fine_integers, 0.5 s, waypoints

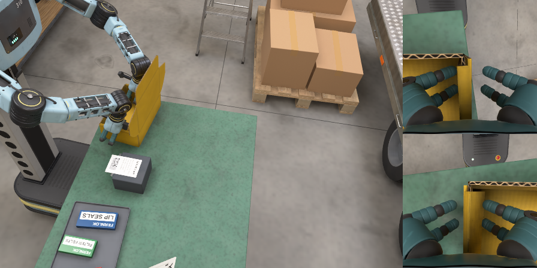R 456 -122 15, -28 -5 -96, 2 100 -6, 37, tips 19 -26 111, 19 26 111, -19 27 111, -19 -26 111. L 469 133 8, -24 14 -96, 8 99 13, 36, tips 19 26 111, 19 -27 111, -19 -27 111, -19 27 111. Base. Camera 945 -889 1135, -10 62 -78, 97 23 6
45625,-12181,1545,-433,-28579,814,3675,1851,-2648,11078,1857,2647,11077,-1857,2688,11111,-1857,-2640,11069,46907,13293,809,-953,-28845,-1988,3644,1858,2607,11055,1857,-2657,11087,-1857,-2659,11105,-1857,2651,11093,0,0,0

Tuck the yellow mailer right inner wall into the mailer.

45240,-12311,1389,-681,-28555,803,3116,1850,-2063,10933,1857,2623,11011,-1857,2587,11110,-1857,-2084,10941,46715,13427,176,-924,-28551,-2087,3701,1858,2624,11061,1857,-2675,11083,-1857,-2700,11182,-1857,2624,11106,-14,-4,-1
